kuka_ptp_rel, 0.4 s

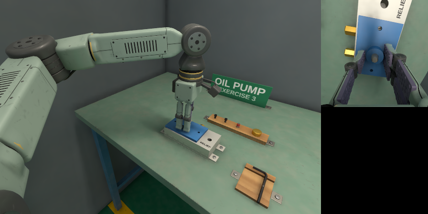R joints -29 101 81 108 76 95 32, 643 -208 65, 0 0 -100, -92 38 0, 35. Torso joints 618. Camera 221 -183 373, 85 12 -52, 13 -99 -1

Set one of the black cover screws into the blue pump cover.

PTP_REL {A1 0.01, A2 1.01, A3 -1.21, A4 -0.46, A5 -1.29, A6 0.88, A7 0.07}
GRIP(39.6)
